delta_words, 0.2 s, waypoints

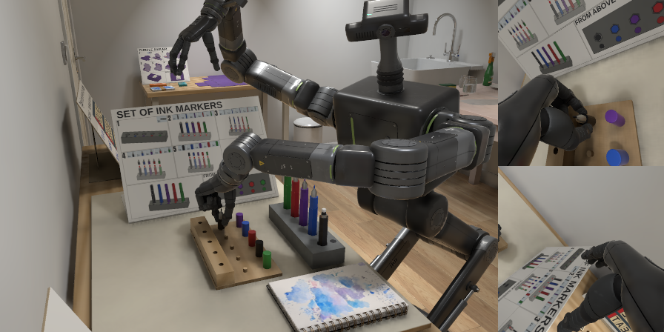R -139 164 1188, 0 100 0, -81 0 -58, 96, tips 15 -12 123, 21 106 124, 4 106 125, -13 107 122, -28 104 102. L -76 487 943, 0 100 0, 69 0 -72, 4, tips 15 -32 124, 17 -59 125, 7 -44 63, -10 -41 57, -21 -40 52. Base. Camera 536, -1 35 94, 100 2 0

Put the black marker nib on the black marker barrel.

R right 0 tipaway 0 L right 5 up 20 near 3 ccw 2 close 4t501485495i502514494m500499499r500500500l500499499 B500500500
